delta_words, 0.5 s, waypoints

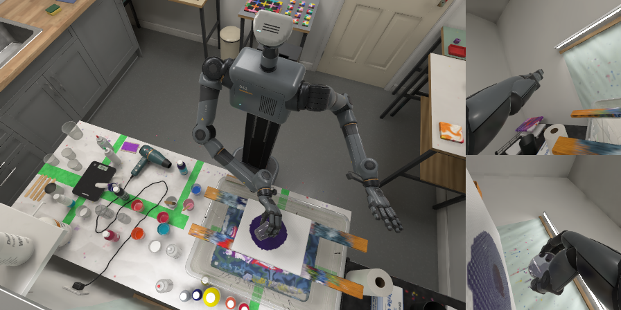R 155 1028 184, -29 40 -87, 51 -71 -49, 47, tips 17 12 124, 26 75 125, 6 76 125, -15 73 121. L 577 1010 223, -15 67 -73, -30 67 67, 28, tips 58 -103 74, 33 -143 97, 6 -153 101, -22 -144 97. Base. Camera 1365, 1 89 46, 100 -1 0

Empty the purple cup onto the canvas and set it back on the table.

R left 18 down 1 near 9 tipaway 16 tipright 32 close 15t501513499i499493499m500495499r500499500 L right 0 open 1i500500500r500500499 B500500500
